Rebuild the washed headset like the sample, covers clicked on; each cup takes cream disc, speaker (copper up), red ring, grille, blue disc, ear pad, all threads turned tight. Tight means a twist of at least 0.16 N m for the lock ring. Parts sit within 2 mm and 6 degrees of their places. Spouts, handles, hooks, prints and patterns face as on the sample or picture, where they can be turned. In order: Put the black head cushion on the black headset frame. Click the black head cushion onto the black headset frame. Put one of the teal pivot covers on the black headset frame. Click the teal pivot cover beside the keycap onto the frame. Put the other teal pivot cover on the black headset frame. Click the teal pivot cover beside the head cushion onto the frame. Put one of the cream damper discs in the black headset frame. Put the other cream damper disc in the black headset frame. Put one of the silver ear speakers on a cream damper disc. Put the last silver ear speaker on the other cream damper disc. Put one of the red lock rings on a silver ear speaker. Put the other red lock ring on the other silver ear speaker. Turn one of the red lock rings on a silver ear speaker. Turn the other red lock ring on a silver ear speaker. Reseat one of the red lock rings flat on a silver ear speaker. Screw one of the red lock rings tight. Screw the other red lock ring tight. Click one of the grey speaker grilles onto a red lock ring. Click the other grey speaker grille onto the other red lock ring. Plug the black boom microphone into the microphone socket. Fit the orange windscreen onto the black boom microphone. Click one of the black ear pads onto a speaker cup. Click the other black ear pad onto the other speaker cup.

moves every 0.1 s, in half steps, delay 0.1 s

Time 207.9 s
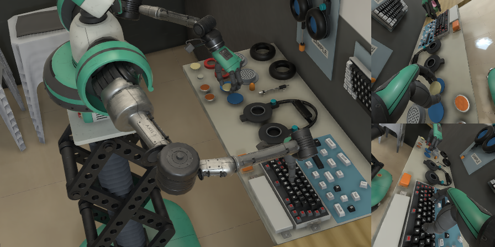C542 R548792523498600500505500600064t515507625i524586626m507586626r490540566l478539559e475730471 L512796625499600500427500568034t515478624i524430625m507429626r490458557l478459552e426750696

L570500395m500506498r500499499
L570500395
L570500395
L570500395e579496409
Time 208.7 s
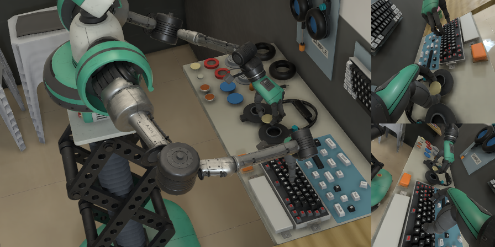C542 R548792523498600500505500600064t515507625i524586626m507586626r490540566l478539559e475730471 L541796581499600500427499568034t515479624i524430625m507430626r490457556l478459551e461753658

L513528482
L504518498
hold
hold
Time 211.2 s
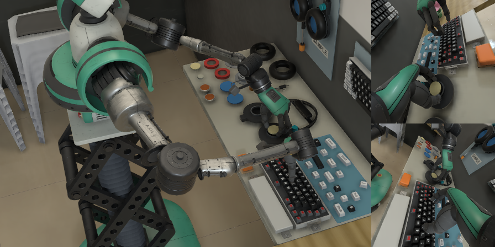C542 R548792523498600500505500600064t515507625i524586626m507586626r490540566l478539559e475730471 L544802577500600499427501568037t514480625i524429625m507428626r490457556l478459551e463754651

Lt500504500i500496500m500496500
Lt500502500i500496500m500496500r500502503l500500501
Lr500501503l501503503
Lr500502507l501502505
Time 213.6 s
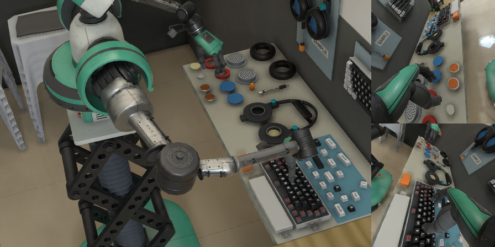C542 R548792523498600501505500600064t515507625i524586626m507586626r490540566l478539559e475730471 L495795656501600500423501564046t515484625i524423625m507422626r490459566l479461559e402732707

L439506600502496501500
L456520572
L474538541
L491536516
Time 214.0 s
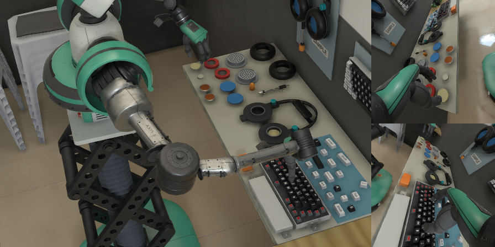C542 R548792523498600500505500600064t515507625i524586626m507586626r490540566l478539559e475730471 L484797676501600500422501562046t515484625i524423625m507422626r490459566l479461559e391715708

L496522505
L500508500
hold
hold
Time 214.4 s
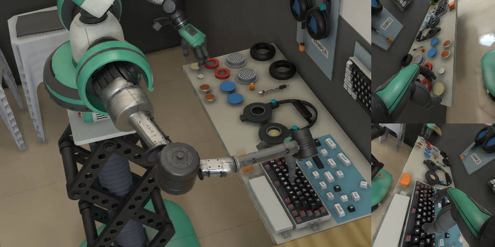C542 R548792523498600500505500600064t515507625i524586626m507586626r490540566l478539559e475730471 L482803678500600500422500562046t515484625i524423625m507422626r490459566l479461559e391717708

hold
hold
L500508500
L500518500497498500500
L498524499
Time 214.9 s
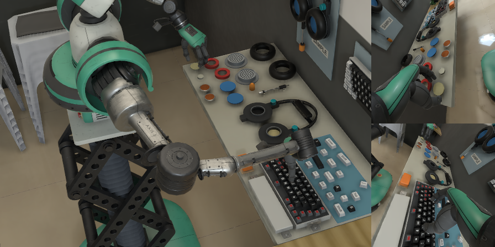C542 R548792523498600500505500600064t515507625i524586626m507586626r490540566l478539559e475730471 L482803678500600500422500562046t515484625i524423625m507422626r490459566l479461559e391717708

L498522499t500497500i500503500m500504500
L500514500t500495500i500505500m500506500
L500506500t500495500i500505500m500506500
Lt500495500i500505500m500506500
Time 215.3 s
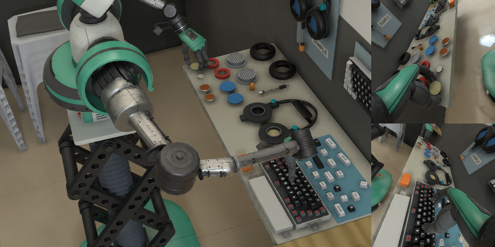C542 R548792523498600500505500600064t515507625i524586626m507586626r490540566l478539559e475730471 L482807677500600499421501561041t515481625i524425625m507426626r490459566l479461559e392720708

Lt500496500i500505500m500506500
Lt500501500i500505500m500501500
Lt500497499i500501500m500502499
Lt500491498i499502499m500504498r500500499l500500499
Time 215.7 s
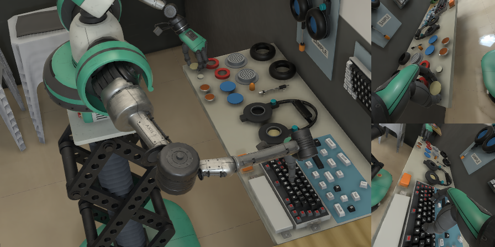C542 R548792523498600500505500600064t515507625i524586626m507586626r490540566l478539559e475730471 L482807677500600499421501561035t515480625i524430626m507430626r490459566l479461559e392720708

Lt501489498r500500497l501500497
Lt500492499
Lr500500497l501500497
L500496500r500500497l500500498
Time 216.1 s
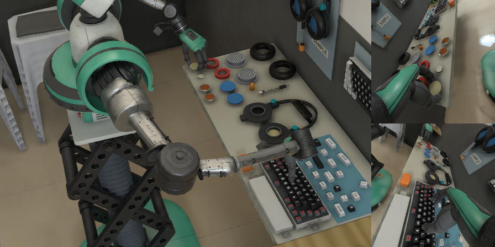C542 R548792523498600500505500600064t515507625i524586626m507586626r490540566l478539559e475730471 L482808677500600499421501561034t515478624i524430625m507430626r490459563l479461557e392720708

L500480500l500500498
L502462497r500500497l500499498
L515448481r500499498
L530444457r500499498l500499499
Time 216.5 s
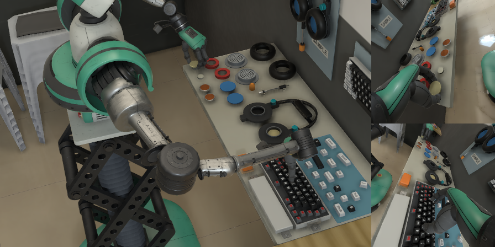C542 R548792523498600500505500600064t515507625i524586626m507586626r490540566l478539559e475730471 L482804677500600499421501561034t515479624i523430625m507430626r490460560l479461554e391718708

L549462429t500492499l500499499
L564486408i500503500r500499498l500499499
L575498398l500499499e575594487
L576500397501500498500t501491498i500504499m499505498e587588478
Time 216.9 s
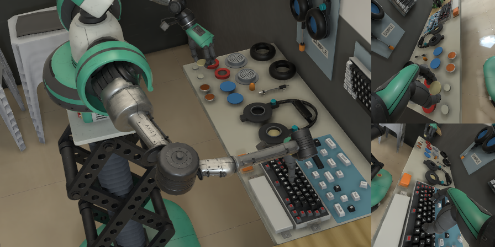C542 R548792523499600500505500600064t515507625i524586626m507586626r490540566l478539559e475730471 L491796664500600499421501562034t515478625i524430625m507430626r490459558l478459553e397727708

L575498398r500499499l500500499
L571500396l500500499
L573498397m500505499r499499499
L573500397
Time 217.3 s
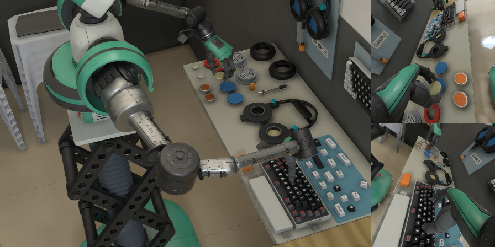C542 R548792523498600500505500600064t515507625i524586626m507586626r490540566l478539559e475730471 L507796643500600499421501562033t516478624i524430625m506430625r490457557l478459552e416744702

L573500397
L571500396
L570500398
L568502404501500498500
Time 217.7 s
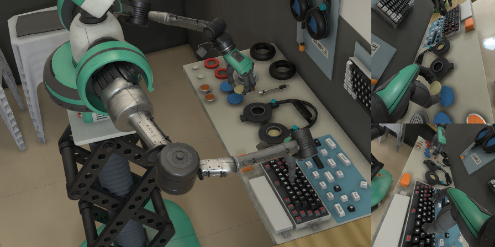C542 R548792523498600500505500600064t515507625i524586626m507586626r490540566l478539559e475730471 L524796618500600499421500562033t516478624i524430625m506430625r489457556l478459551e441755683

L550514427
L530526457
L512528484
L504518498
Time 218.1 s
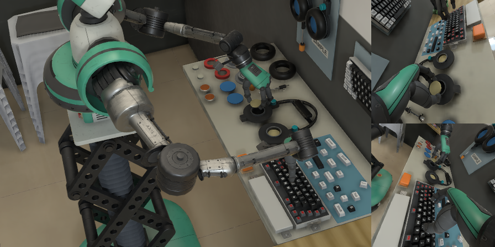C542 R548792523498600500505500600064t515507625i524586626m507586626r490540566l478539559e475730471 L533799605500600500421500562033t516478624i524430625m506430625r489457556l478459551e449757674

hold
hold
hold
hold
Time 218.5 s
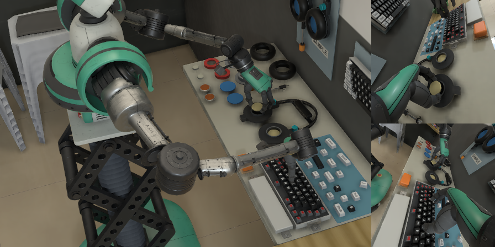C542 R548792523498600500505500600064t515507625i524586626m507586626r490540566l478539559e475730471 L534801605500600500421501562033t516478624i524430625m506430625r489457556l478459551e449758673

Lt499491499r500500499
hold
hold
L498502499
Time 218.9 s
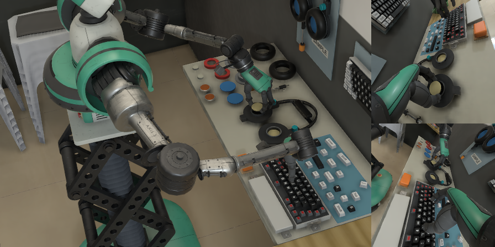C542 R548792523498600500505500600064t515507625i524586626m507586626r490540566l478539559e475730471 L534801605501600500421501562033t515478625i524430625m506430626r490457556l478459551e449758673

L500506497
L501508498499500502500
L501510498
L500510500
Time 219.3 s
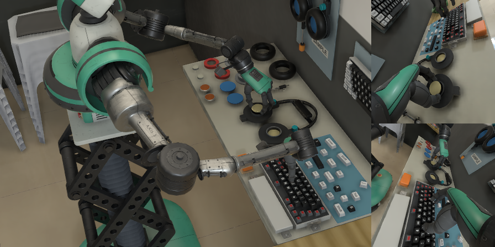C542 R548792523498600500505500600064t515507625i524586626m507586626r490540566l478539559e475730471 L534802604500600499421500562033t514478625i524430625m506430625r490457556l478459551e449758673

L500498500
L499498502
Lt501490498m500504499
hold
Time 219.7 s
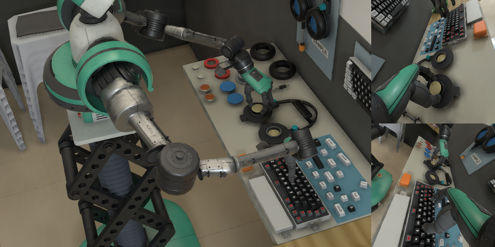C542 R548792523498600500505500600064t515507625i524586626m507586626r490540566l478539559e475730471 L534802604500600499421500562033t514479625i524430625m506430625r490457556l478459551e449758673

hold
hold
L500498500t501493498m500504499
Lt500497500i500501500m500502500
Lt500501500i500499500m500499500
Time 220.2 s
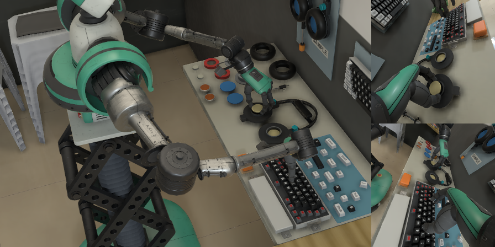C542 R548792523498600500505500600064t515507625i524586626m507586626r490540566l478539559e475730471 L534802604500600499421500562033t515478624i524430625m506430625r490457556l478459551e449758673

Lt500501500m500499500
Lt500501500i500498500m500498500
Lt500502500i500497500m500498500
Lt500504500i500495500m500495500r500500501l500500501
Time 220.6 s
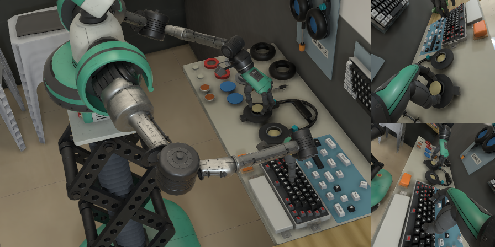C542 R548792523498600500505500600064t515507625i524586626m507586626r490540566l478539559e475730471 L534802604500600499421500562037t515480625i524428625m506428626r490457556l478459551e449758673

Lr500502504l501502503
Lt500502500r500501503l501502505
Lr500502506l501501503
L499498502l500500502
